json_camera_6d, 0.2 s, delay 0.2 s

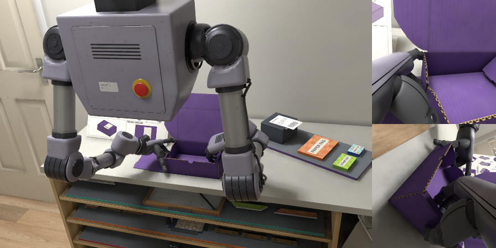R 136 136 1396, 26 59 77, -93 -5 35, 33, tips 15 31 124, 24 81 125, 5 76 125, -11 40 66, -27 38 60. L -53 142 1462, 72 67 14, -28 48 -83, 96, tips 15 32 113, 29 -135 102, 5 -40 64, -11 -38 59, -27 -42 101. Base. Camera 829, -9 -88 -47
{"right": {"position": [0.136, 0.136, 1.396], "rotation": [-0.246, 0.809, -0.535, -0.935, -0.052, 0.351], "gripper": 0.033, "thumb": [0.015, 0.031, 0.124], "index": [0.024, 0.081, 0.125], "middle": [0.005, 0.076, 0.125], "ring": [-0.011, 0.040, 0.066], "little": [-0.027, 0.038, 0.060]}, "left": {"position": [-0.053, 0.142, 1.462], "rotation": [0.630, -0.564, -0.534, -0.279, 0.477, -0.833], "gripper": 0.096, "thumb": [0.015, 0.032, 0.113], "index": [0.029, -0.135, 0.102], "middle": [0.005, -0.040, 0.064], "ring": [-0.011, -0.038, 0.059], "little": [-0.027, -0.042, 0.101]}, "base": [0.000, 0.000, 0.000]}

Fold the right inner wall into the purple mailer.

{"right": {"position": [0.140, 0.138, 1.397], "rotation": [-0.248, 0.797, -0.551, -0.935, -0.048, 0.351], "gripper": 0.028, "thumb": [0.015, 0.035, 0.124], "index": [0.024, 0.080, 0.126], "middle": [0.005, 0.076, 0.126], "ring": [-0.011, 0.040, 0.066], "little": [-0.027, 0.037, 0.060]}, "left": {"position": [-0.052, 0.150, 1.461], "rotation": [0.625, -0.571, -0.533, -0.281, 0.472, -0.835], "gripper": 0.090, "thumb": [0.016, 0.028, 0.115], "index": [0.029, -0.132, 0.105], "middle": [0.005, -0.040, 0.064], "ring": [-0.011, -0.038, 0.059], "little": [-0.027, -0.045, 0.104]}, "base": [0.000, 0.000, 0.000]}
